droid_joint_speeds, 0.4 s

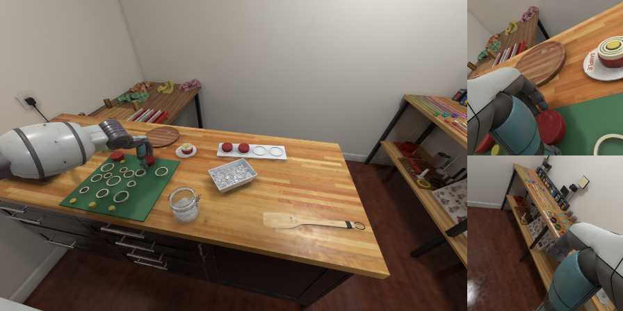R joints 125 102 -82 129 69 -102 65, 422 -584 1308, 0 0 -100, 69 -72 0, 119, tips 21 -14 152, 30 130 154, 6 130 155. L joints 76 75 -80 96 50 -50 57, 697 556 937, -1 0 -100, -94 -34 1, 67, tips 21 -14 153, 30 -102 154, 6 -101 154. Torso joints 539. Base. Head 12 41. Camera 149 17 1525, 74 15 -66, 20 -98 0

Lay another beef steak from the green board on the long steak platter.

[0.00, 0.00, 0.00, 0.00, 0.00, 0.00, 0.00, 0.00, 0.000, 0.000, 0.000, 0.000, 0.000, 0.000, 0.000, 0.000, 0.000, 0.00, 0.00, 0.00, 0.00, 0.00, 0.00, 0.00, 0.50, -0.001, -0.012, 0.000, 0.000, 0.011, 0.000, 0.000, 0.010, 0.000, 0.000, 0.000, 0.000, 0.000, 0.00, 0.00]
